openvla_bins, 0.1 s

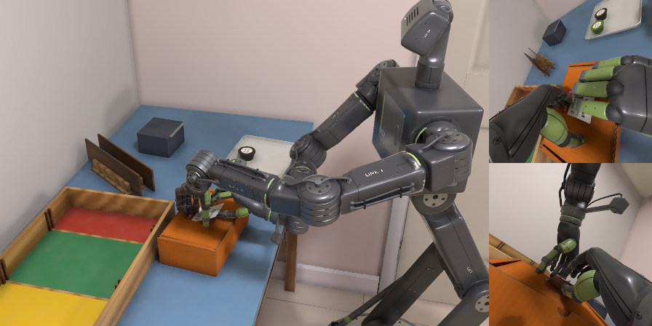R -75 121 1489, -84 28 48, -46 -83 -33, 20, tips 15 29 125, 21 64 125, 5 64 125, -13 65 121, -28 67 109. L -119 142 1483, 4 90 43, 42 38 -83, 71, tips 15 -4 125, 21 -90 125, 4 -90 125, -13 -91 122, -28 -93 108. Base. Camera 996, -1 -86 -52

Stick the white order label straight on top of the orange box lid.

137 129 128 128 128 128 53 128 128 128 128 128 128 128 128 128 128 128 128 128 128 128 128 128 128 128 128 128 198 128 128 128 128 128 128 128 128 128 128 128 128 128 128 128 128 128 128
